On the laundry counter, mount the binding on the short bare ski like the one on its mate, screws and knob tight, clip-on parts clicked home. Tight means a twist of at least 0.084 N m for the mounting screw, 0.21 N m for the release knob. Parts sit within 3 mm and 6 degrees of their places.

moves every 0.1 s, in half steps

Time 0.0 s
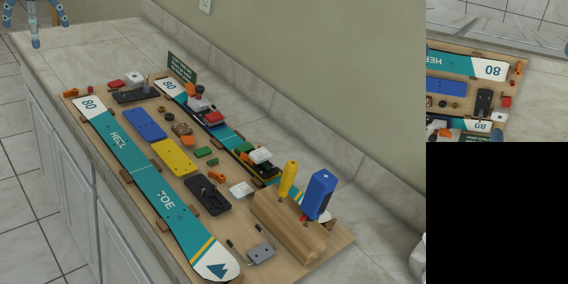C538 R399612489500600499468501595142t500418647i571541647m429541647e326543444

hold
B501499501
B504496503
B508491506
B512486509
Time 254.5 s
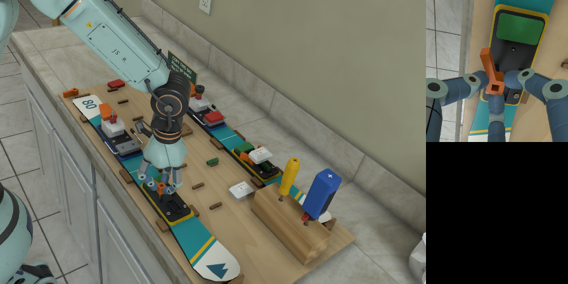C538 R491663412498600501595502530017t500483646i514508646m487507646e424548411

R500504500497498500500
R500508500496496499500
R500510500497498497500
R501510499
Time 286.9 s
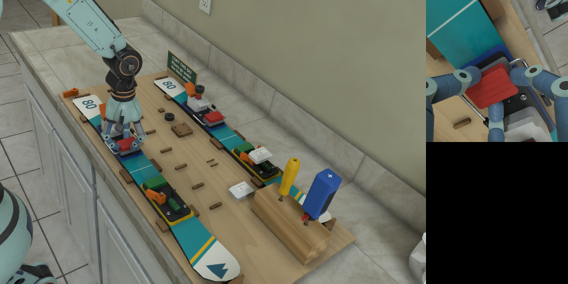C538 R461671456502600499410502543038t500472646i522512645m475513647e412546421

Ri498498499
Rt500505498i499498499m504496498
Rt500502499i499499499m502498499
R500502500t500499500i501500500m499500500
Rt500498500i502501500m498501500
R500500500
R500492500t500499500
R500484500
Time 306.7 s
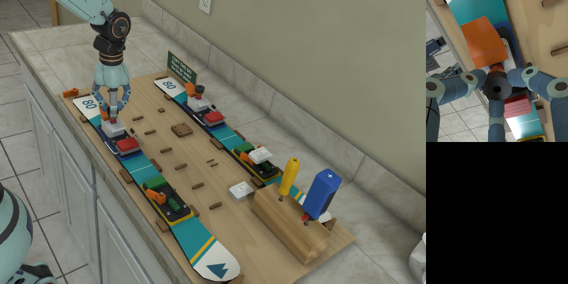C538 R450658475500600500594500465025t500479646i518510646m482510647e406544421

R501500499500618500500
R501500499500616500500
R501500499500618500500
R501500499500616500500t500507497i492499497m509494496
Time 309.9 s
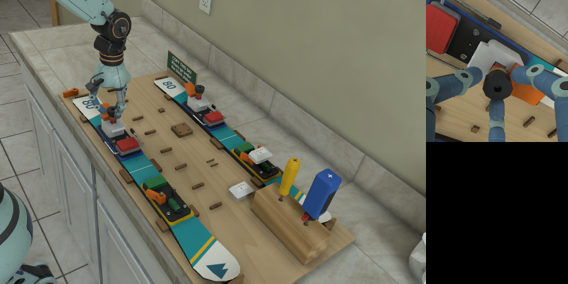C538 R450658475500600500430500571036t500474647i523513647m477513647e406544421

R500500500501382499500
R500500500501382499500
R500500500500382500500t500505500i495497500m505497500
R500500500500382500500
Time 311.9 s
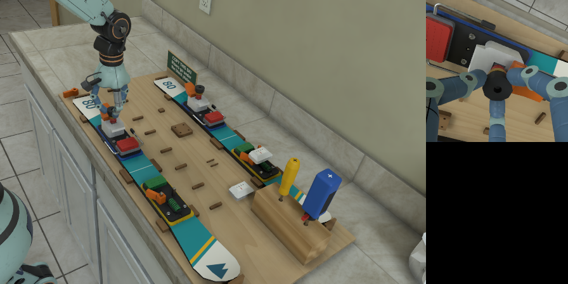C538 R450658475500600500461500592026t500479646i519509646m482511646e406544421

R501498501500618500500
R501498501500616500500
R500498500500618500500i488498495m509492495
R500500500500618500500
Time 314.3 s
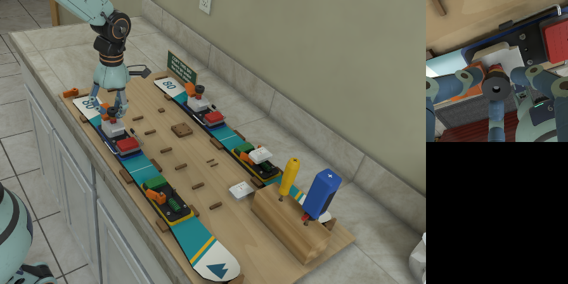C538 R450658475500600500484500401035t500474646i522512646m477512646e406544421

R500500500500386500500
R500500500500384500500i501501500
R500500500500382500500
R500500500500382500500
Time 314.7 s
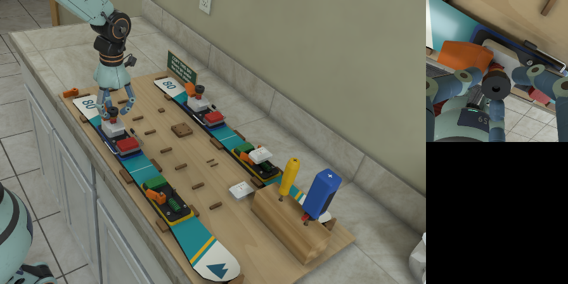C538 R450658475500600500566500425037t500474646i523513646m477513647e406544421

R500500500500382500500
R500500500501384501500
R500500500501384501500
R500500500500382500500
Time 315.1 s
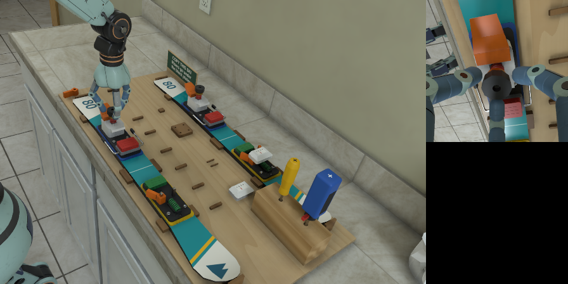C538 R450658475500600500600500503037t500474646i523513646m477513647e406544421

R500500500501382499500
R500500500501382499500
R500500500500382500500
R500500500500382500500
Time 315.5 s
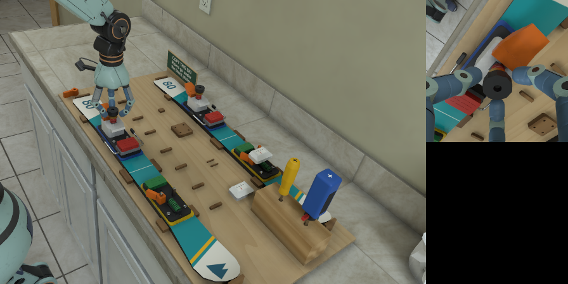C538 R450658475500600500560500580037t500474646i523513646m477513647e406544421

R501500501500384500500
R500500500500384500500
R500500500500384500500
R500500500500382500500
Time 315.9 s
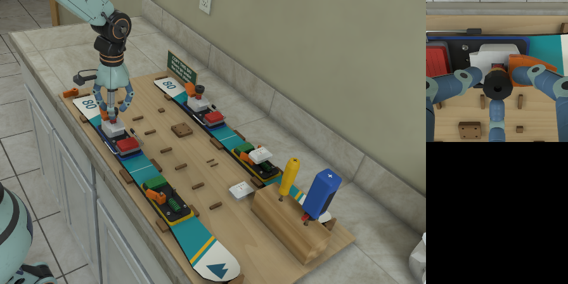C538 R450658475500600500477500597037t500474646i523513646m477513647e406544421

R500500500500382500500
R500500500501382499500
R500500500501382499500
R500500500500382500500
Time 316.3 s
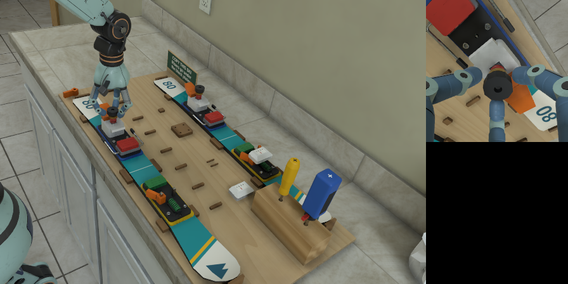C538 R450658475500600500410500543037t500474646i523513646m477513647e406544421

R500500500500382500500
R500500500500382500500t500504500i497498500m504497500
R500500500500384500500
R500500500501392499500i497498501m504497500
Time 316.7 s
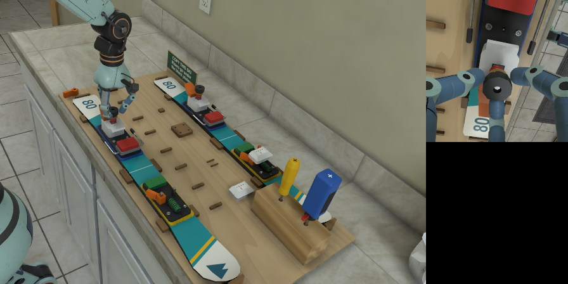C538 R450658475500600500409500459031t500477646i521512646m480511647e406544422

R500500500501430499500t500504501i496498501m505498500
Ri496498500m501500500
Rt500500499i498499499m503500499
Rt500503498i495497497m507497497
Rt500505497i493496496m510495496
hold
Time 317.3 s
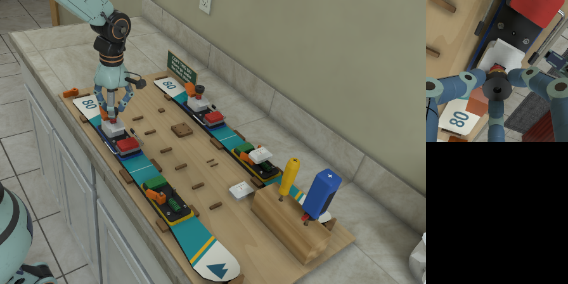C538 R450658475500600500419500441027t500478646i518510646m481510647e406544421

R500500500500526500500m509496496
R500498500499572501500
R500498500499606501500
R500500500500616500500t500505498i492498497m508495496
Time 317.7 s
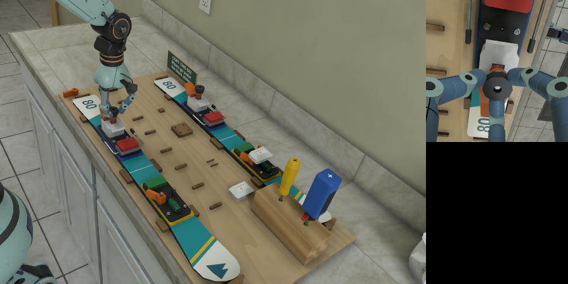C538 R450658475500600500401500484026t500479646i519510646m482510646e406544422

R500500500500618500500t500506498i491497497m509494496
R500498500500616500500t500507497i490496496m509493495
R500498500500616500500i489496496m510493495
R500500500500618500500t500507497
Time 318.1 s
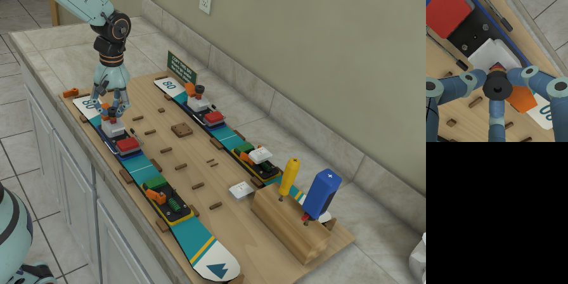C538 R450658475500600500425500566026t500479646i519510646m482510646e406544421

R500500500499618501500
R500498500499618501500i489497495
R500498500500618500500
R500500500500618500500
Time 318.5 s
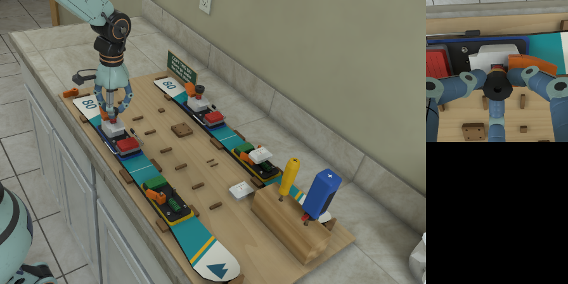C538 R450659475500600500504500600026t500479646i519510646m482510646e406544421

R501500501500618500500
R501498501500616500500
R501498501500616500500
R501500501500616500500
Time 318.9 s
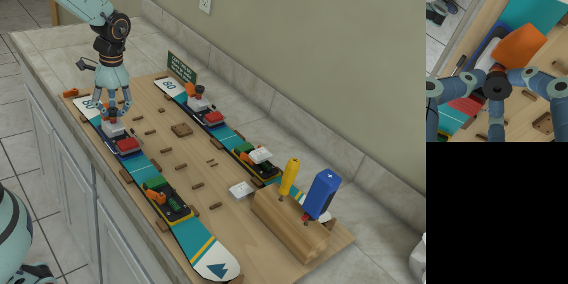C538 R450659475500600500580500561026t500479646i518510646m482510646e406544422

R503498500500618500500t500508497i489497496m509493495
R501498499500618500500
R501500499500618500500
R501500499500618500500
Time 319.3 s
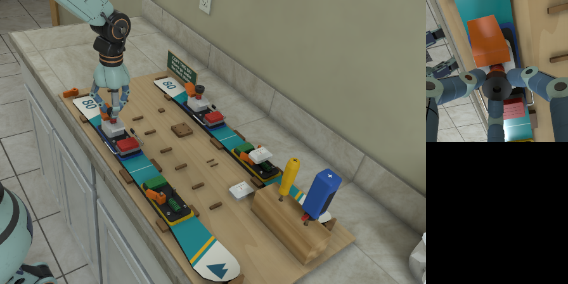C538 R450659475500600500597500477026t500478646i518510646m481509646e406544422

R501498499500618500500
R501498499500618500500
R501500499500618500500
R500500500499618501500
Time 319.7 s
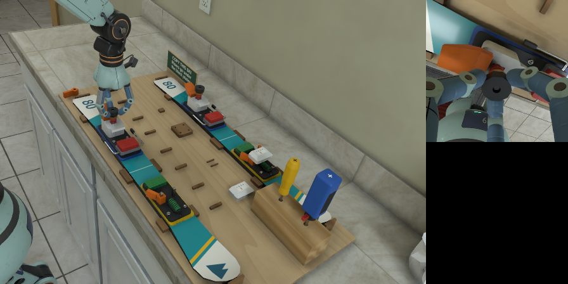C538 R450659475500600500543500410026t500478646i518510646m481509646e406544422

R500498500499618501500t500504498i495499498m505497498
R500500500500618500500t500499500i500499500m501500500
R500500500500590500500t500497500i502501500m498501500
R500498500500544500500t500496500i503502500m497501500
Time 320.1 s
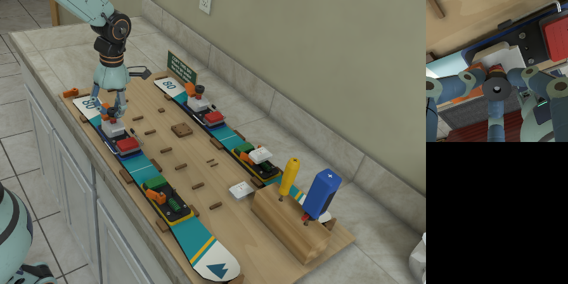C538 R450659475500600500465500407029t500477646i519510646m480510647e406544422

R500500500
Rt500499500
Ri502501500m499502500
R500500500500472500500t500500501i502501500
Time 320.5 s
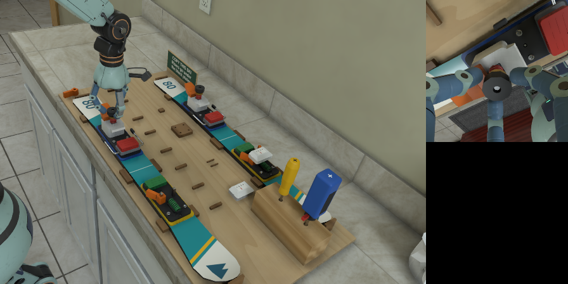C538 R450659475500600500460500409034t500475646i521512646m478511647e406544422

R500500500500426500500
R500500500500394500500t500499500i501501500m500501500
R500500500500384500500t500499500m500501500
R500500500500384500500
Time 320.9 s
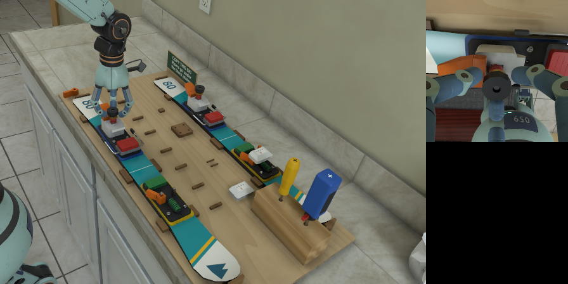C538 R450659475500600500527500404036t500474647i523513646m477512647e406544422

R500500500501384499500
R500500500501382499500
R500500500500382500500
R500500500500384500500
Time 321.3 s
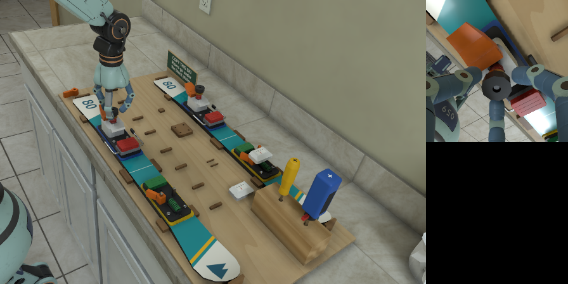C538 R450659475500600500592500460036t500474647i523513646m477513647e406544422

R500500500500382500500
R501500499500382500500
R500500500500382500500
R500500500500384500500
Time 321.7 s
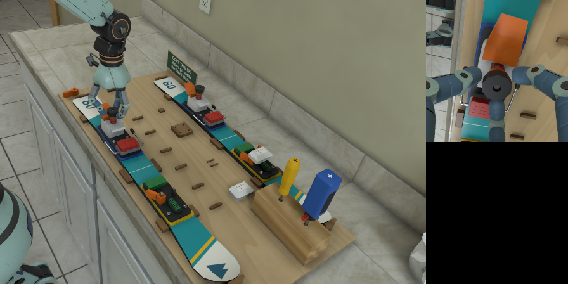C538 R450659475500600500589500546036t500474647i523513646m477513647e406544422

R500500500500382500500
R500500500500384500500
R500500500500382500500
R500500500500382500500
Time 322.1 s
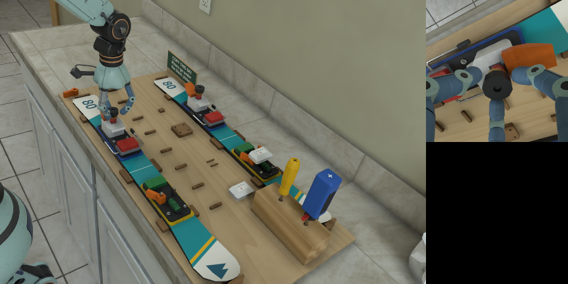C538 R450659475500600500521500598036t500474647i523513646m477513647e406544422

R500500500500382500500
R500500500500384500500
R500500500500382500500
R500500500500384500500
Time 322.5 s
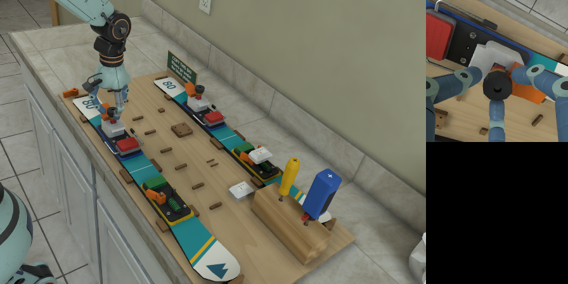C538 R450659475500600500438500578036t500474647i523513646m477513647e406544422

R500500500500382500500
R500500500500382500500
R500500500501382499500
R500500500503384500500t500505500i496498500m504498500
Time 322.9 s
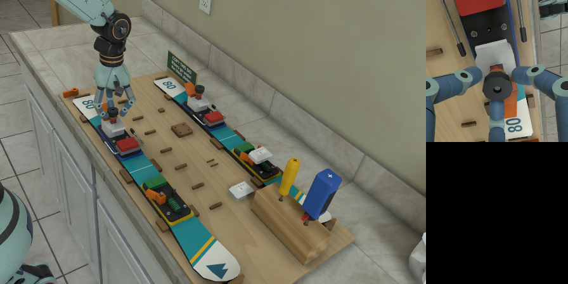C538 R450659475500600500400500500036t500474647i523513646m477513647e406544422

R500500500500384500500
R500500500500408500500t500505500m504498500
R500500500500456500500t500505500i496498500m505497500
Rt500500499m501500500
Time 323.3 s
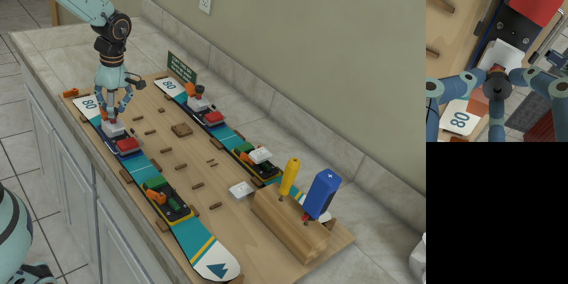C538 R450659475500600500419500441028t500478647i519511646m480511647e406544422

Ri499499500
R500500500t500509496i491494495m512494494
Rt500518493i482490490m521489489
R500500500500526500500t500515495i485491492m519490491
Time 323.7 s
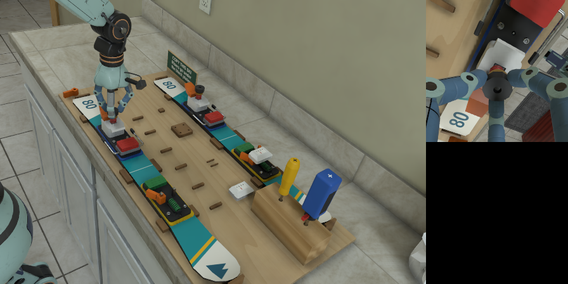C538 R450659475500600500418500443025t500480646i518510646m482510646e406544422

R500498500500574500500t500515493i482490490m520489489
R499498499500606500500
R499500499500616500500t500516493i480489489m520488488
R500500500499616501500t500518491i478488487m523487486
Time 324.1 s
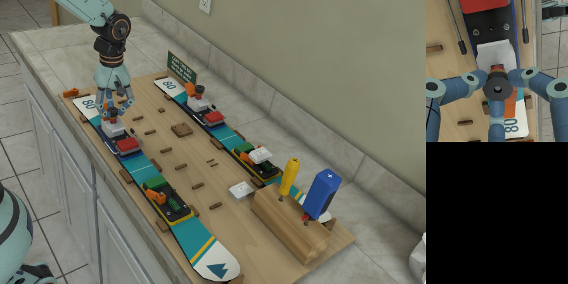C538 R450659475500600500401500517024t500480646i518510646m482510646e406544422

R500498500499618501500t500520490i476486485m525485484
R500498500500618500500t500521489i474485483m526485483
R500500500500618500500
R500498500500618500500i474486483
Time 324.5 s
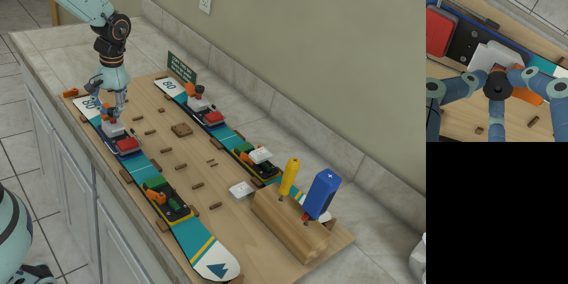C538 R450659475500600500451500587024t500481646i518510646m482510646e406544422

R500498500499618501500
R500500500500618500500
R501498501500618500500
R501498501500618500500
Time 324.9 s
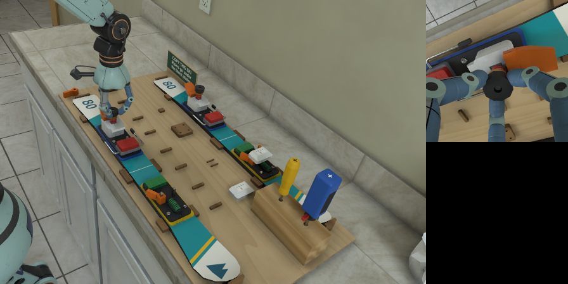C538 R450659475500600500537500593024t500481646i518510646m483510646e406544422

R501500501500616500500
R501498501500618500500
R501498501500618500500
R501500501500592500500
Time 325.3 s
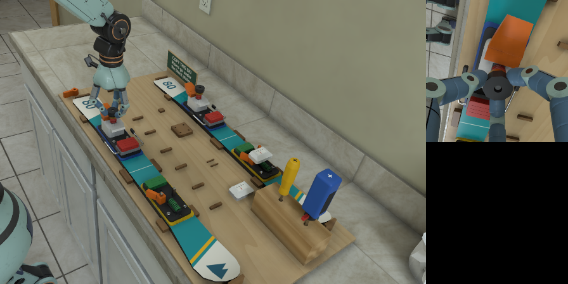C538 R450659475500600500594500533024t500480646i519509646m483510646e406544422

R501498501500546500500i472488483m524484484
hold
hold
R501498501500544500500
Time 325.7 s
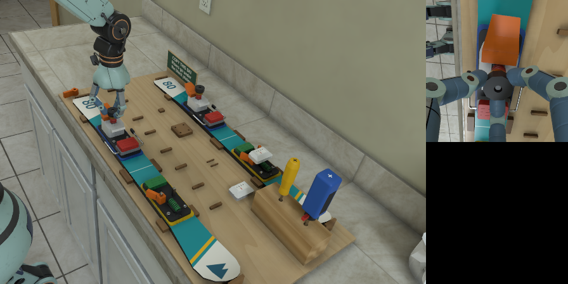C538 R449659475500600500598500518024t500480646i519509646m483510646e406544422

R501498501500588500500
R501498501500604500500
R504498501500598500500i472489483m523483484
R504498501500562500500i471491483m522481484
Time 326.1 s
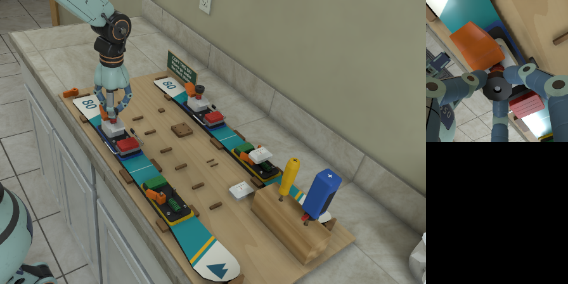C538 R450659475499600500587501450023t500481646i519504645m486514646e406544422

Ri470495484m520478484
R501498499i470498484m519475484
hold
R501498499500506497500t501520490i469499484m518474484
